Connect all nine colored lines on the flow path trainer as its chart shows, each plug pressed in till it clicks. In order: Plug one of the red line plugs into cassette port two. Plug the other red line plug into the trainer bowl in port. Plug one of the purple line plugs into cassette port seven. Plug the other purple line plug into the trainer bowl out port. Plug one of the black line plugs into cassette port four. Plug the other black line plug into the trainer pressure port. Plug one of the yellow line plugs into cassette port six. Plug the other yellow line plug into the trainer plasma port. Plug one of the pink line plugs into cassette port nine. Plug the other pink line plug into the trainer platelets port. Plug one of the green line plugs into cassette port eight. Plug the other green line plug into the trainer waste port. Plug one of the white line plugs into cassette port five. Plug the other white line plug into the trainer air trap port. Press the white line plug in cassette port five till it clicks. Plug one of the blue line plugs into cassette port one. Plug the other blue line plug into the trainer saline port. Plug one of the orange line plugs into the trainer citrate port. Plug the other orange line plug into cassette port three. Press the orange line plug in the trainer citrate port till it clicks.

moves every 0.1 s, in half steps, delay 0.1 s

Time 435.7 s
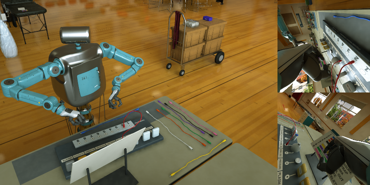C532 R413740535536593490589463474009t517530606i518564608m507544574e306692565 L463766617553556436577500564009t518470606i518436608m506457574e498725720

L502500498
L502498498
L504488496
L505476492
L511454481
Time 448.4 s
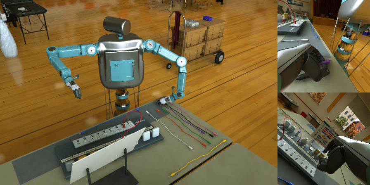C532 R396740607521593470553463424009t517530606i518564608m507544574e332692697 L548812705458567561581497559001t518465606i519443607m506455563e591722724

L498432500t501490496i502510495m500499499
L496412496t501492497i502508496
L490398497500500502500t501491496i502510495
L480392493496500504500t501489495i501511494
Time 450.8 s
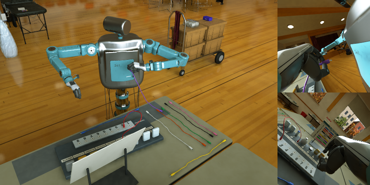C532 R396740607521593470553463424009t517530606i518564608m507544574e332692697 L482715671425564519566568531001t517465606i519444607m506455563e592709710

R524498504494494502500t498488501i499513500 L535468484477502518500t502488493i502511493e498540526
R549498509488486507500t499490501i499510500 L575472483477502520500t502492496i502508496e502552552
R569498511483482511500t499494500 L599476481477502520500t501493497i499507496e500552558
R587498512477478514500 L611478474477502518500t502492496i498508495e495548548
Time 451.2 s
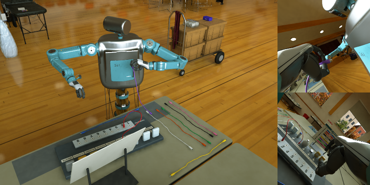C532 R403740608520592465559461430028t516518607i516577608m507544574e332696696 L490708667418556509557581518001t517465606i521444608m506455563e590717713

R599496513475474514500t500499500 L610478470479502517500t502490495i501509495e484550527
R605498515475474514500 L608478465481502515500t502489494i502510494e474552504
R607498515473474514500 L604478463483502513500t501487493i501512493e467548482
R607498515473472516500 L590476466489502509500t502486493i502513492e468534468
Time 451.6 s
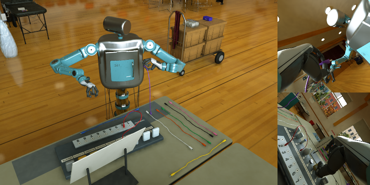C532 R424739610518586453574456449030t516516607i516578608m507544574e338715690 L513702660412547502547588504002t518465606i519444607m506455563e587728720

R605498515475472516500 L570470471494502504500i502513492e473520462
R606498519475474514500 L545464481e479506461
R608498525475474514500 L525456488e483500463
R608498533473472514500 L510442495t501488494i502511493e483496459
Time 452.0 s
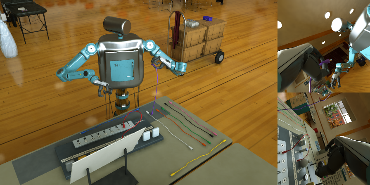C532 R446738614520578441587458474030t516516607i516578608m507544574e351729679 L526695655410544501544590500001t518465606i519444607m506455563e582733713

R609498537473472514500 L502428498500500500500t501492497i502507496e483490453
R607498539475474514500 L500410500t500494497i499506496
R605498543475474516500 L500398500t502494497
R602498549475472516500 L500390500
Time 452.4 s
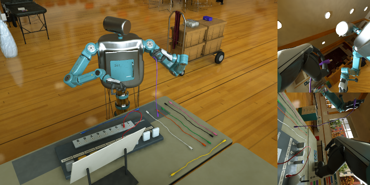C532 R469737621524568431594465499030t516516607i516578608m507544574e368738670 L527679655410544501544590500002t518466607i519443607m506455563e579729703

R596498554475472514500 L500386500t501493497
R594498554475472514500 L500388500
R594498556475472516500 L500394502t501491496i502508496e501426462
R594498556473474516500 L500410502t501490495i502509495e502432472
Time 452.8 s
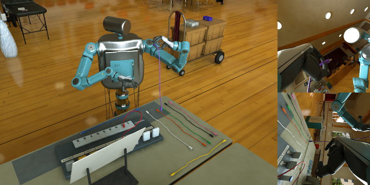C532 R490737632532557424595478523030t516516607i516578608m507544574e384741664 L527655655410544501544590500002t519466607i519443607m506455563e580715693

R592498554475474514500 L500432500t501488494i502510494
R586498550477474514500 L500462500t501487493i502512493
R573498543479476511500
R554500530485482509500 Lt501488494
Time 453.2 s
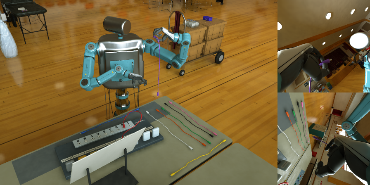C532 R509736643541547421590494543030t516516607i516578608m507544574e401739659 L527643655410544501544590500001t518465606i519444607m506455563e580704689

R535500520490490505500
R517498511496494502500
R504500504
hold
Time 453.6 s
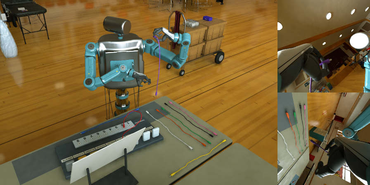C532 R516735647545543421587500549030t516516607i516578608m507544574e409737657 L527643655410544501544590500001t518465606i519444607m506455563e580704689

hold
hold
hold
hold
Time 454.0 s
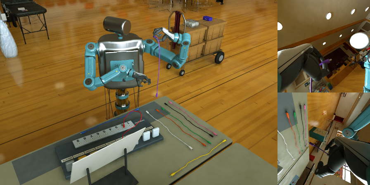C532 R516736647545543422587500550030t516516607i516578608m507544574e408737657 L527643655410544501544590500001t518465606i519444607m506455563e580704689

hold
hold
Lt500490495i502510494
Lt500495498i501506497
